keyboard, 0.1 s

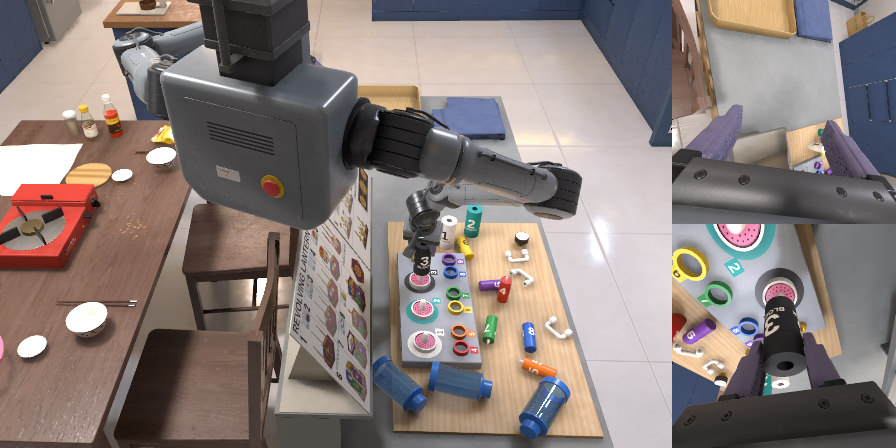R 207 1128 1209, 10 94 33, -95 0 30, 45. L -96 846 1639, 54 76 35, 83 -43 -34, 94. Base. Camera 1304, -2 65 76, 100 2 0

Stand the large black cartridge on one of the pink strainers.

R> f7 x6
